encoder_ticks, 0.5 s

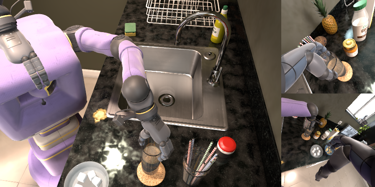R joints 154 7 -85 74 -77 101 -111, 449 8 1283, 0 0 -100, 100 0 0, 83, tips 17 -11 104, 26 92 107, 7 92 107. L joints 120 17 -91 47 80 -80 53, 731 188 1078, -5 -15 -99, -94 -33 9, 55, tips 17 -5 106, 26 -76 107, 7 -76 107. Torso joints 234. Camera 974 -29 1700, -53 39 -75, 60 80 -1
3802,2125,1083,2887,1177,3197,785,83,17,-11,104,26,92,107,7,92,107,3413,2239,1009,2585,2956,1138,2650,55,17,-5,106,26,-76,107,7,-76,107,234

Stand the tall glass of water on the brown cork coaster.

3806,2123,1085,2883,1178,3200,783,83,17,-11,104,26,92,107,7,92,107,3400,2259,983,2632,2959,1165,2683,41,19,-32,103,26,-51,101,7,-62,105,232
